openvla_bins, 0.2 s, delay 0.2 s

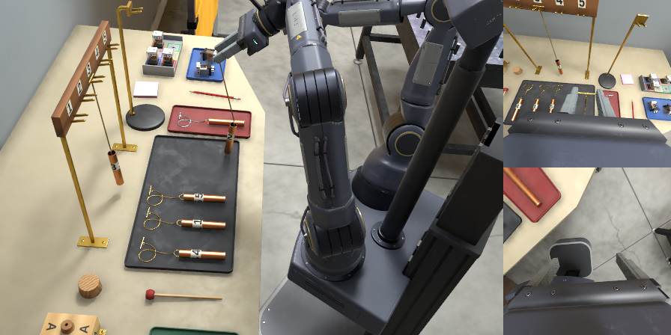R 157 -249 1388, -7 69 72, 58 -55 60, 110. L -76 -275 1116, -80 40 44, 2 -72 70, 34. Camera 966, 8 -69 -72

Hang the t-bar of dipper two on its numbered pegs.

128 128 128 128 128 128 255 114 135 111 128 122 134 65
